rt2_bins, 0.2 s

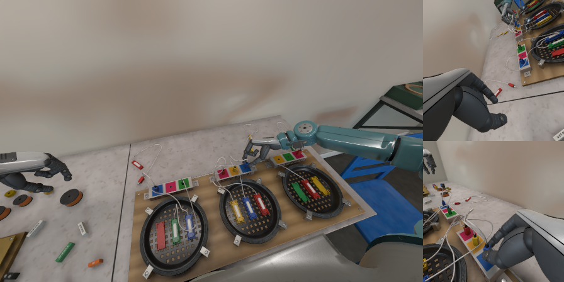R 419 -242 58, -34 61 -71, 86 51 2, 2, tips 15 35 124, 16 58 126, 6 45 64. L 438 329 169, 0 0 -100, -50 86 0, 14, tips 15 -26 124, 15 -67 126, 6 -44 74. Base. Head -16 48. Camera 162 -22 523, 64 -18 -74, -27 -96 0

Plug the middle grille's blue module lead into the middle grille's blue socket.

0 128 128 124 128 128 128 255 128 128 128 128 128 128 128 128 128 128 128 128 128 128 128 220 128 128 128 128 128 128 128 128 128 128 128 128 128 128
